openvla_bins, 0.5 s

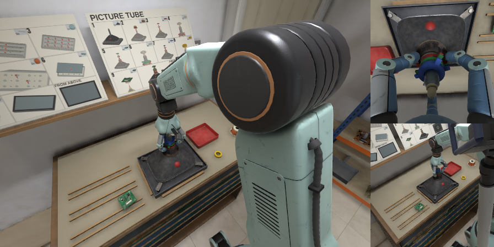R -67 80 638, 0 75 66, -100 -1 1, 56, tips 0 -35 147, 31 18 147, -33 19 147. Base. Camera 662, 0 -74 -67

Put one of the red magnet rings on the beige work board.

128 128 128 128 128 128 48 128 133 128 122 125 128 133 125 128 128 128 128
